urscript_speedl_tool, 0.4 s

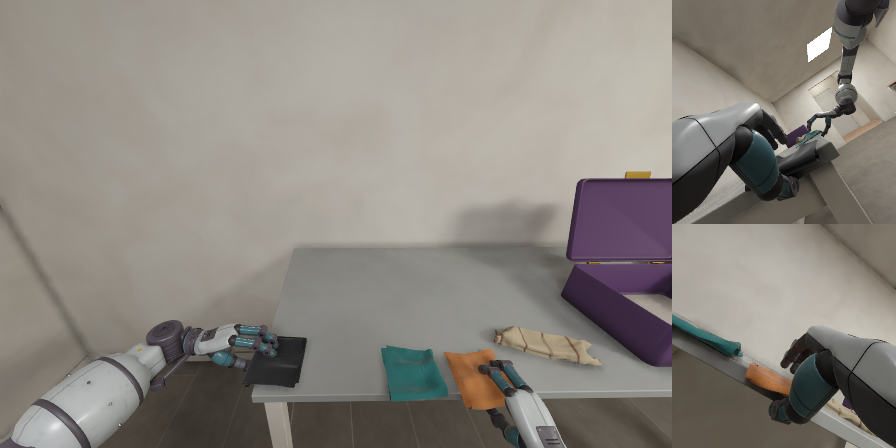R 356 578 352, 0 57 82, 0 -82 57, 62, tips 21 17 153, 30 99 155, 6 100 154. L -191 574 433, 82 58 1, -58 82 1, 62, tips 22 -17 153, 30 -99 154, 6 -99 155. Base. Head 0 24. Camera 1389, 0 41 91, 100 0 0

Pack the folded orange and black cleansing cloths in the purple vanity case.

speedl(in_tool([0.001, 0.031, -0.022, 0.00, 0.00, 0.00]), a=5) # right
rq_move(129) # right
set_thumb([0.000, 0.008, 0.000]) # right
set_index([0.000, -0.005, 0.000]) # right
set_middle([0.000, -0.003, 0.000]) # right
speedl(in_tool([-0.001, -0.030, -0.017, 0.00, 0.00, 0.00]), a=5) # left
rq_move(125) # left
set_thumb([0.000, -0.003, 0.000]) # left
set_index([0.000, 0.000, 0.000]) # left
set_middle([0.000, 0.004, 0.000]) # left
set_base([0.000, 0.000, 0.000])
set_head([0.00, 0.00])
